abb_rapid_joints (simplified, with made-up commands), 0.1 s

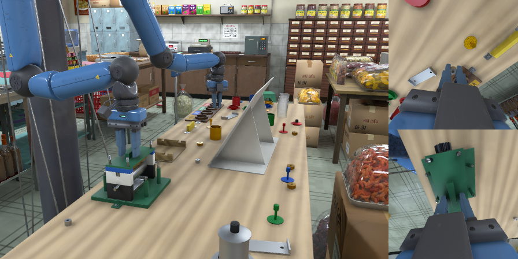R joints -13 -6 110 0 -104 -92, 390 -141 947, 0 1 -100, 97 26 0, 32. L joints 70 19 73 0 -92 -115, 245 659 915, 0 0 -100, -71 -70 0, 15. Torso joints 829. Base. Camera 1010 -815 1273, -50 82 -28, 85 52 1
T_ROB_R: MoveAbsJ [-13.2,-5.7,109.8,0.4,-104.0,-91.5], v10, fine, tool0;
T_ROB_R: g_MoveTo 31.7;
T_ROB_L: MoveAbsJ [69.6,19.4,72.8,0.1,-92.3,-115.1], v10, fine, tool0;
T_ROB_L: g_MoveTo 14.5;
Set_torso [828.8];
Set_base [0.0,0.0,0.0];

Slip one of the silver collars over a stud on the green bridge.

T_ROB_R: MoveAbsJ [-11.5,-5.6,113.6,0.4,-107.8,-92.2], v200, fine, tool0;
T_ROB_R: g_MoveTo 35.2;
T_ROB_L: MoveAbsJ [69.6,19.3,72.9,0.1,-92.3,-115.1], v10, fine, tool0;
T_ROB_L: g_MoveTo 0.5;
Set_base [0.0,-0.1,0.0];
